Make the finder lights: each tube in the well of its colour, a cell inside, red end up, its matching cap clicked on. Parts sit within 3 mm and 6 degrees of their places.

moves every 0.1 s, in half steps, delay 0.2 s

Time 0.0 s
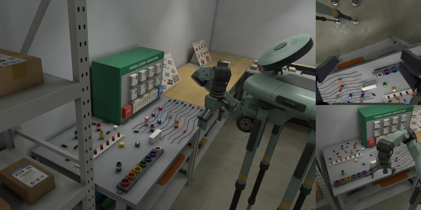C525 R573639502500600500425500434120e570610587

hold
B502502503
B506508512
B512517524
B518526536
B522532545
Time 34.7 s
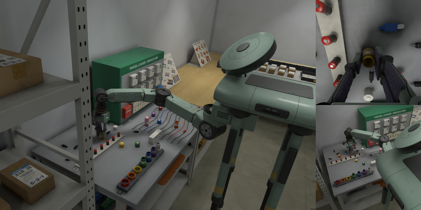C525 R431703563500600500412500548025e517649591

R503460496
R518442477
R537438456
R552448438
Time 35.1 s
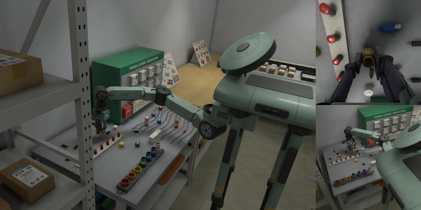C525 R433695561500600500412500548025e518645591

R562462426
R568474419e514490511
R568480417
R568486417
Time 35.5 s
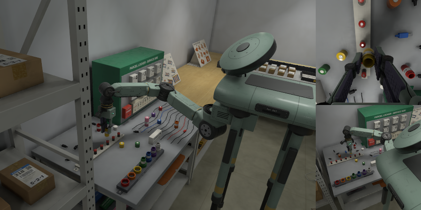C525 R447686544499600500412499548025e521640593

R571488415
R571492415
R571496415
R571498415
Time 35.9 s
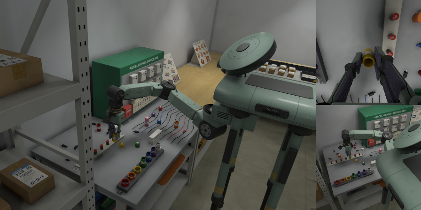C525 R460684529499600500412499548025e522637593

R571500415498498498500
R568504417
R568508417
R571514415500500500500
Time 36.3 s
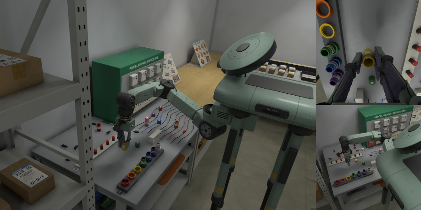C525 R476684509500600500412500547025e519634589

R568518419
R555526433
R537530456
R518522477
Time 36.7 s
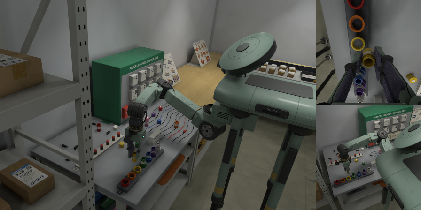C525 R489689493500600501412499547025e514632580

hold
hold
hold
R498508500
R498520498
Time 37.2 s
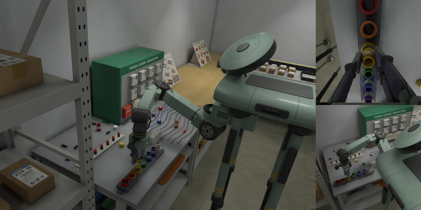C525 R491691491500600500412500547025e512633579

R500532498
R500534500
R500524500
R500508500
